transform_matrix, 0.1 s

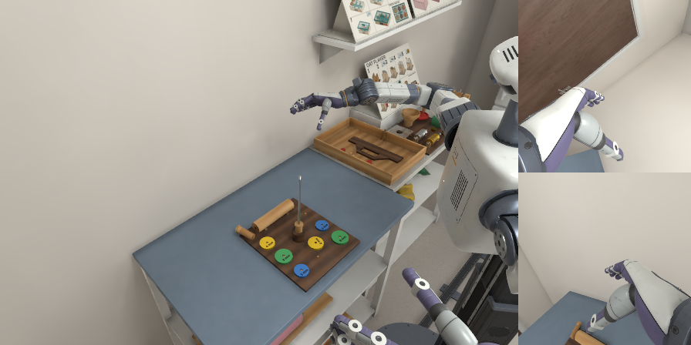R 522 -343 411, 58 59 -57, 81 -51 29, 96, tips 15 -12 123, 21 106 124, 4 106 125, -13 107 122, -28 104 102. L 397 489 633, 68 -73 3, -73 -68 -3, 96, tips 15 12 123, 21 -106 124, 4 -106 125, -13 -107 122, -28 -104 102. Base. Camera 480 733 1009, 16 -77 -61, -99 -16 -5
right matrix: 0.116 0.809 0.576 0.522 0.626 -0.510 0.590 -0.343 0.771 0.292 -0.566 0.411; gripper: 0.096; thumb: 0.015 -0.012 0.123; index: 0.021 0.106 0.124; middle: 0.004 0.106 0.125; ring: -0.013 0.107 0.122; little: -0.028 0.104 0.102
left matrix: -0.039 -0.732 0.680 0.397 0.001 -0.681 -0.733 0.489 0.999 -0.028 0.027 0.633; gripper: 0.096; thumb: 0.015 0.012 0.123; index: 0.021 -0.106 0.124; middle: 0.004 -0.106 0.125; ring: -0.013 -0.107 0.122; little: -0.028 -0.104 0.102
base: 0.000 0.000 0.000

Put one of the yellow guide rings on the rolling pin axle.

right matrix: 0.244 0.823 0.512 0.514 0.513 -0.558 0.652 -0.335 0.823 0.104 -0.559 0.393
left matrix: -0.039 -0.732 0.680 0.398 0.001 -0.680 -0.733 0.489 0.999 -0.028 0.027 0.633
